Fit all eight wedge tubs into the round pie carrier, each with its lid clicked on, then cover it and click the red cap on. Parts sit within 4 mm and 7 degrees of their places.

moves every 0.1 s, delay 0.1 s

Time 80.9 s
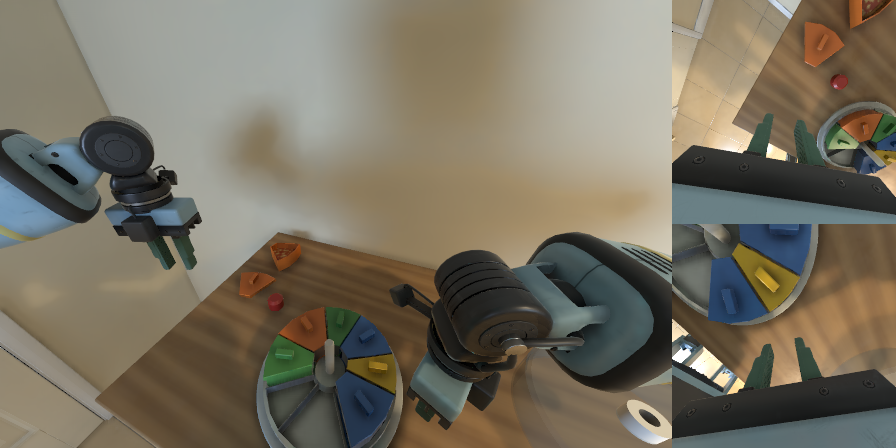C531 R534592284499600501566500575031e607541275 L423568326501600500600499500031e369540278

R564496485500485499500
R564495484500484499500
R564494482500484499500
R563494480500484500500
R562494477499484500500
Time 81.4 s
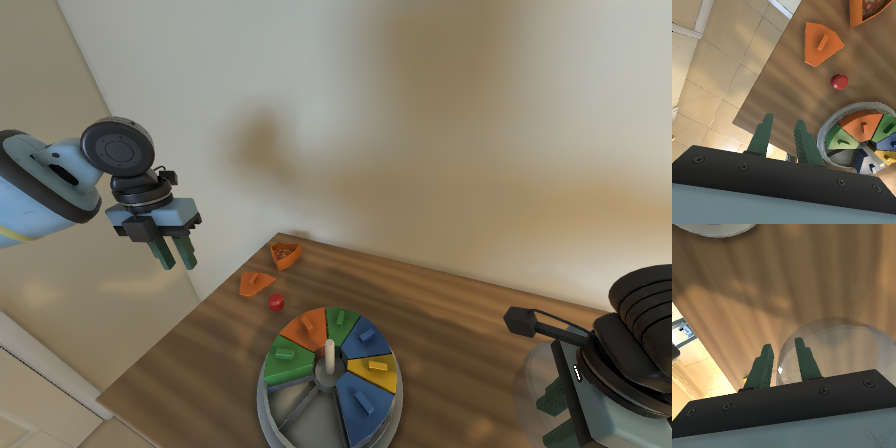C531 R569589276499600501542499591031e634543242 L423568326501600500600499500031e369540278

R563494476499484499500
R562494474500484499500
R560494472500484499500
R559494470500485499500e492502434
R559494469499487499500e488505439
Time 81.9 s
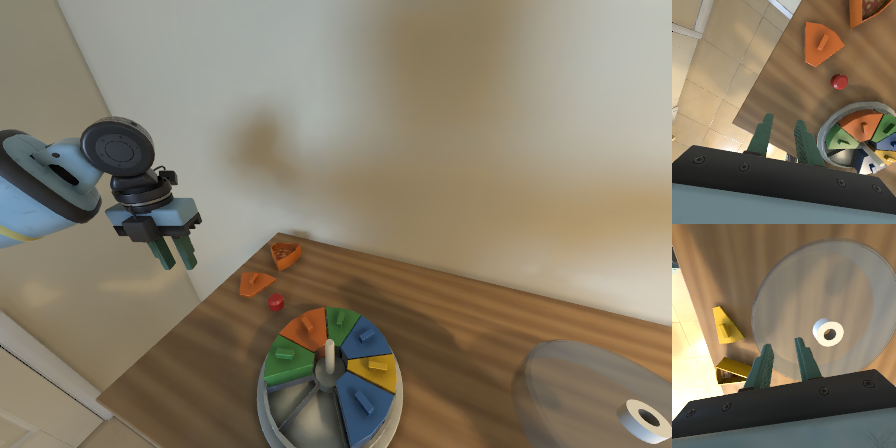C531 R602585262499600501514499599031e641544200 L423568326501600500600499500031e369540278

R557494468499489500500e485507447
R553494467500490500500e483506455
R543496473500492499500e486503467
R531498481500495499500e489494477
R516499491
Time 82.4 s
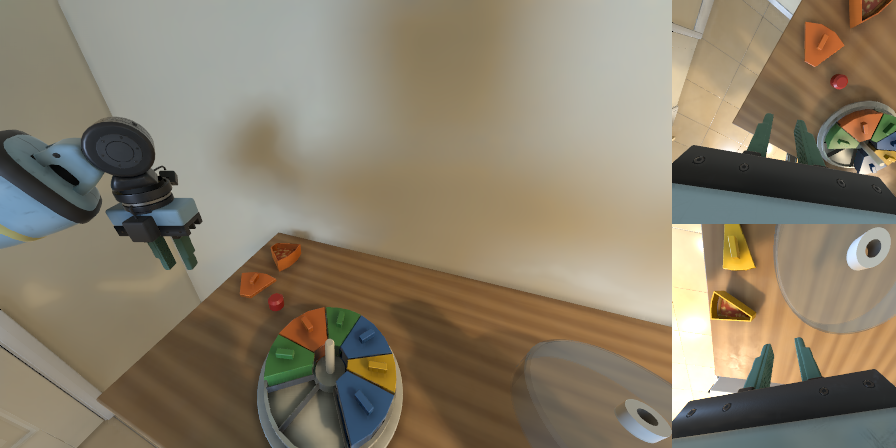C531 R629583246499600501496499600031e634547173 L423568327501600500600499500031e369540279

R505499498
hold
hold
hold
B500502498
B501507495
